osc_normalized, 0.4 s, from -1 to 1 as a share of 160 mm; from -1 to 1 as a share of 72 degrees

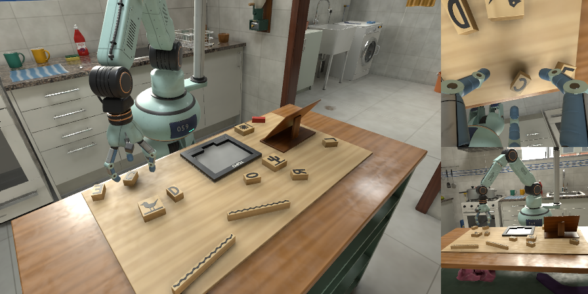R 329 -356 66, 0 0 -100, -71 -70 0, 94, tips 0 -55 147, 48 27 146, -47 27 147. Base. Camera 943 -547 496, -64 55 -53, 66 75 -2

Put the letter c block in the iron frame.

[-0.004, 0.001, -0.022, 0.000, 0.000, 0.000, -0.28, 0.000, 0.039, 0.000, -0.035, -0.019, 0.000, 0.036, -0.019, 0.000, 0.000, 0.000, 0.000]
